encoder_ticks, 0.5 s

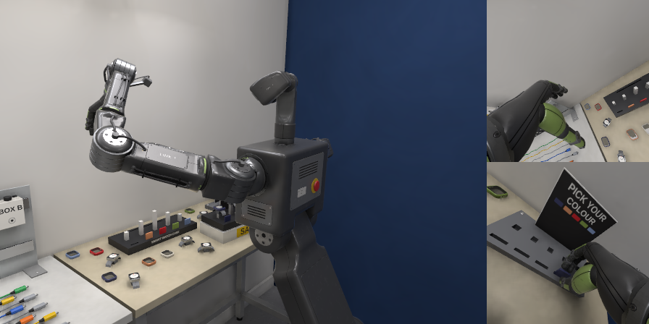R joints 72 76 -97 81 -104 22 -163, 529 -505 47, 12 0 -99, 99 -2 12, 16, tips 15 31 125, 24 62 125, 6 62 125, -10 40 66, -21 39 60. L joints 116 53 -73 92 84 -98 37, 498 288 463, 0 0 -100, -100 0 0, 96, tips 15 12 123, 21 -106 124, 4 -106 125, -13 -107 122, -28 -104 102. Torso joints 476. Base. Camera -532 947 657, 58 -78 -23, -80 -60 3
2872,2909,939,2967,867,2296,197,16,15,31,125,24,62,125,6,62,125,-10,40,66,-21,39,60,3369,2657,1218,3092,3002,929,2469,96,15,12,123,21,-106,124,4,-106,125,-13,-107,122,-28,-104,102,476,0,0,2048

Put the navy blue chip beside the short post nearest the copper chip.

2912,2908,891,2969,872,2288,203,14,15,34,125,24,60,125,6,60,125,-10,40,65,-21,39,59,3375,2651,1219,3082,3003,923,2465,96,15,12,123,21,-106,124,4,-106,125,-13,-107,122,-28,-104,102,471,0,0,2048
